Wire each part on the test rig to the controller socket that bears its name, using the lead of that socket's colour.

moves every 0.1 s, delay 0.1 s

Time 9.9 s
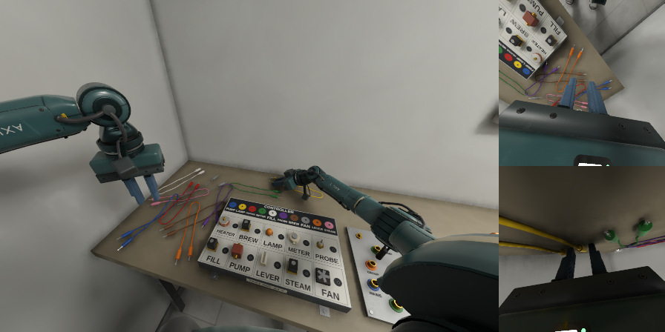C534 R529632409437559551437500423026e583586309 L438574321500600500406500466022e387526266 E480534

hold
hold
hold
hold
hold
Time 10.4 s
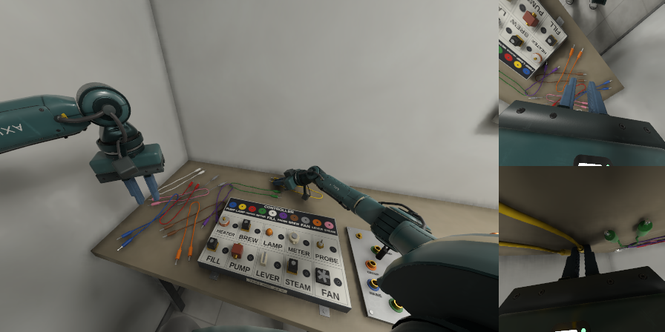C534 R529632409437559551437500423010e583586309 L438574321500600500406500466022e387526266 E480534

R500499500
R500491500
R500483500
R500480500
R499482500
R500489500
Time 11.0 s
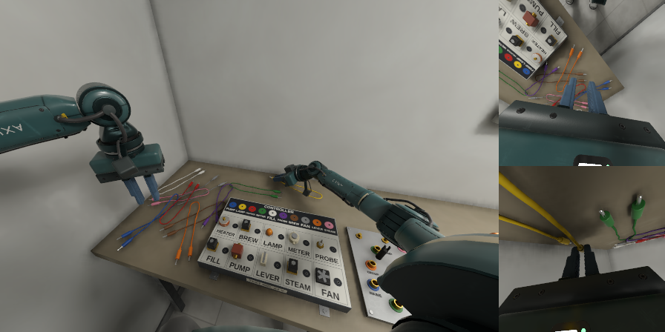C534 R529625409438559551437500423010e586584309 L438574321500600500406500466022e387526266 E480534

R500496500
hold
hold
R497495496502496496500
R492490491504491491500
R487483484507484484500
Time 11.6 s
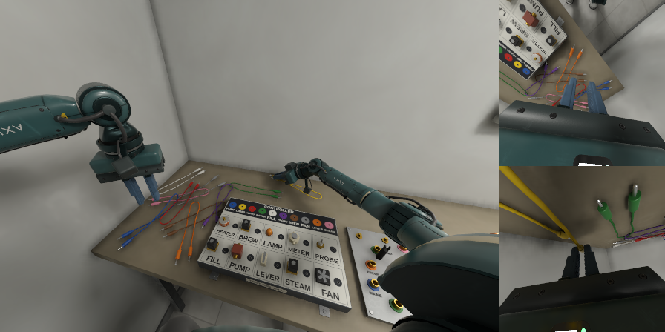C534 R529623408438560550438502421010e587582309 L438574321500600500406500466022e387526266 E480534

R482479477509478478500
R479477474511475475500
R478479472512473474500
R479481472512473473500
R479484473511473473500
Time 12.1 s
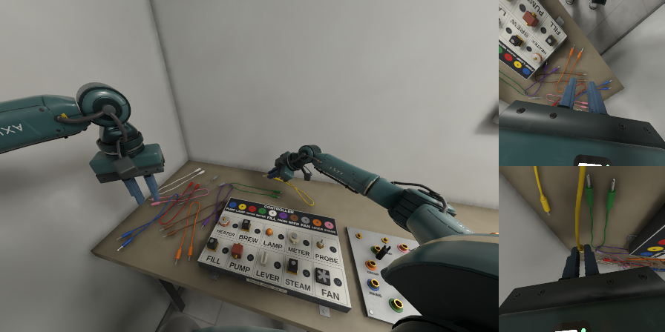C534 R519612396447575539481535408010e590573312 L438574321500600500406500466022e387526266 E480534

R479486474511473473500
R479488474512473473500
R480491474512473473500
R480493475512473474500
R480495475512473474500
